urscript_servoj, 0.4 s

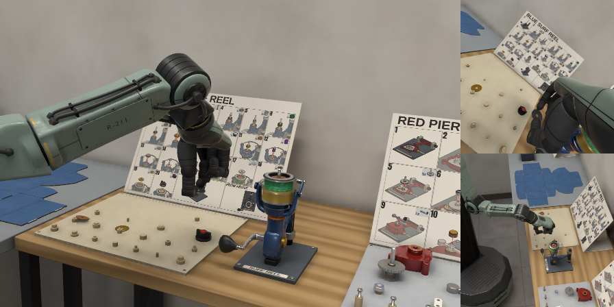R joints -14 10 100 25 -80 -39, 567 230 125, 2 4 -100, 57 82 4, 11, tips 22 34 129, 24 77 131, 8 52 83, -13 50 73. Torso joints 730. Base. Camera 360 -660 440, 28 93 -25, 96 -28 5
servoj([-0.2491, 0.1769, 1.7517, 0.4407, -1.3924, -0.6736])
rq_move(230)
set_thumb([0.022, 0.034, 0.129])
set_index([0.024, 0.077, 0.131])
set_middle([0.008, 0.052, 0.083])
set_ring([-0.013, 0.050, 0.073])
set_torso([0.730])
set_base([0.000, 0.000, 0.0000])

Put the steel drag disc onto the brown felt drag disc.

servoj([-0.1692, 0.3386, 1.7289, 0.4383, -1.5335, -0.6341])
rq_move(238)
set_thumb([0.022, 0.037, 0.128])
set_index([0.024, 0.074, 0.130])
set_middle([0.008, 0.053, 0.081])
set_ring([-0.013, 0.050, 0.072])
set_base([0.000, 0.000, -0.0004])
